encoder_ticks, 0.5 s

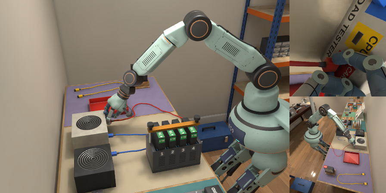R joints 12 40 89 37 12 -46, 660 -122 58, 55 -2 -84, 84 1 55, 26, tips 0 29 100, 15 -9 138, -15 -8 138. Torso joints 239. Base. Camera 688 898 757, -18 -85 -49, -98 22 -2
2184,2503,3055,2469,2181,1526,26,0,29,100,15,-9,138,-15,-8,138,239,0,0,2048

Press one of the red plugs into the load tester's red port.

2184,2505,3052,2463,2181,1532,43,0,23,100,34,3,135,-35,4,135,239,0,0,2048
